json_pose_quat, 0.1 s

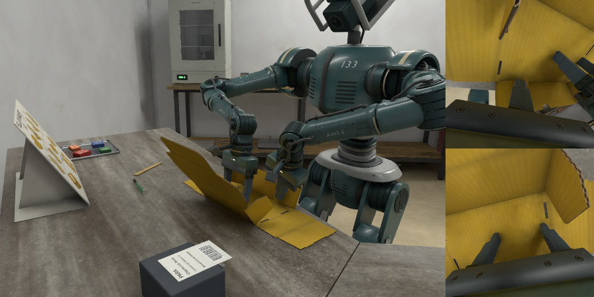R 444 -55 16, 14 1 -99, 4 -100 0, 79. L 380 65 39, -16 -38 -91, 11 -93 36, 0. Base. Camera 1037 750 466, -54 -79 -30, -82 57 -1
{"right": {"position": [0.444, -0.055, 0.016], "rotation": [0.001, -0.997, -0.021, -0.072], "gripper": 0.079}, "left": {"position": [0.380, 0.065, 0.039], "rotation": [0.189, 0.977, 0.037, -0.090], "gripper": 0.000}, "base": [0.000, 0.000, 0.000]}

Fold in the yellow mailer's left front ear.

{"right": {"position": [0.444, -0.055, 0.003], "rotation": [0.001, -0.997, -0.022, -0.071], "gripper": 0.080}, "left": {"position": [0.384, 0.069, 0.039], "rotation": [0.187, 0.978, 0.037, -0.086]}}
